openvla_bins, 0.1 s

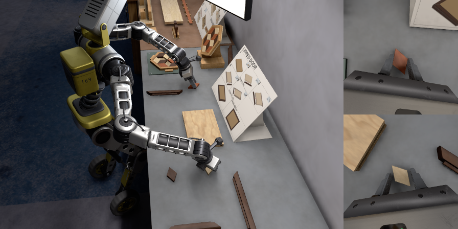R 161 217 1276, 26 42 87, 80 41 -44, 51. L 128 -176 1694, 43 66 61, -3 69 -73, 37. Base. Camera 1897, 0 -73 -69

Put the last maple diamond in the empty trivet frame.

128 128 128 128 128 128 79 128 128 128 128 128 128 73 128 128 128
